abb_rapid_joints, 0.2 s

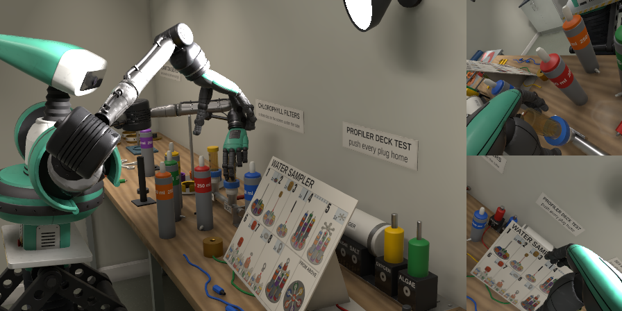R joints 33 110 19 124 110 -85 38, 355 -297 386, 0 0 -100, 100 0 0, 96, tips 15 -12 123, 21 106 124, 4 106 125, -13 107 122, -28 104 102. L joints 100 26 -91 50 129 -97 -97, 561 138 150, 1 -1 -100, 56 83 0, 62, tips 16 -8 124, 24 -86 126, 6 -86 126, -10 -40 65, -22 -40 58. Torso joints 251. Base. Camera -132 -1467 623, 39 89 -23, 91 -41 -4
T_ROB_R: MoveAbsJ [33.0,109.7,19.1,123.9,110.4,-85.5,38.2], vmax, fine, tool0;
T_ROB_R: g_MoveTo 96.0;
T_ROB_R: Set_thumb [14.9,-12.0,123.1];
T_ROB_R: Set_index [21.1,105.6,124.2];
T_ROB_R: Set_middle [3.9,106.3,125.3];
T_ROB_R: Set_ring [-12.5,106.7,121.6];
T_ROB_R: Set_little [-28.2,104.4,102.2];
T_ROB_L: MoveAbsJ [99.8,26.2,-91.5,50.0,129.1,-97.0,-97.3], vmax, fine, tool0;
T_ROB_L: g_MoveTo 62.4;
T_ROB_L: Set_thumb [15.6,-8.3,124.4];
T_ROB_L: Set_index [24.2,-85.6,125.6];
T_ROB_L: Set_middle [6.2,-85.8,125.6];
T_ROB_L: Set_ring [-9.7,-40.0,65.1];
T_ROB_L: Set_little [-21.7,-39.9,58.3];
Set_torso [251.3];
Set_base [0.0,0.0,0.0];

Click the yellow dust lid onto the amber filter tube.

T_ROB_R: MoveAbsJ [33.1,109.6,18.9,124.0,110.3,-85.5,38.2], vmax, fine, tool0;
T_ROB_L: MoveAbsJ [104.6,31.3,-92.0,57.3,131.6,-91.7,-84.0], vmax, fine, tool0;
T_ROB_L: g_MoveTo 62.3;
T_ROB_L: Set_thumb [16.2,-8.0,124.4];
T_ROB_L: Set_index [24.2,-85.4,125.6];
T_ROB_L: Set_middle [5.5,-86.4,125.5];
T_ROB_L: Set_ring [-9.7,-40.3,65.1];
T_ROB_L: Set_little [-21.5,-39.8,58.2];
Set_base [0.0,-0.1,0.0];
